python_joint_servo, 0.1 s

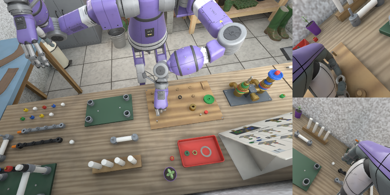R joints 5 70 77 124 91 -111 15, 295 -437 317, 0 0 -100, 100 0 0, 96, tips 15 -12 123, 21 106 124, 4 106 125, -13 107 122. L joints 105 21 -109 112 33 -73 96, 461 -27 -4, 0 0 -100, -98 18 0, 6, tips 18 -31 107, 18 -61 108, 6 -44 64, -10 -41 57. Torso joints 441. Base. Camera 791 -78 663, -53 -1 -85, 14 99 -9
right.servo_j([0.079, 1.216, 1.342, 2.164, 1.590, -1.935, 0.267])
right.gripper.move(0.096)
right.move_thumb(0.015, -0.012, 0.123)
right.move_index(0.021, 0.106, 0.124)
right.move_middle(0.004, 0.106, 0.125)
right.move_ring(-0.013, 0.107, 0.122)
left.servo_j([1.830, 0.371, -1.910, 1.949, 0.580, -1.268, 1.679])
left.gripper.move(0.006)
left.move_thumb(0.018, -0.031, 0.107)
left.move_index(0.018, -0.061, 0.108)
left.move_middle(0.006, -0.044, 0.064)
left.move_ring(-0.010, -0.041, 0.057)
torso.move(0.441)
base.move(0.000, 0.000, 0.000)

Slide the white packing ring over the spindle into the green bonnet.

left.servo_j([1.835, 0.372, -1.905, 1.954, 0.589, -1.274, 1.676])
left.gripper.move(0.000)
left.move_thumb(0.018, -0.036, 0.104)
left.move_index(0.019, -0.054, 0.105)
left.move_middle(0.006, -0.045, 0.063)
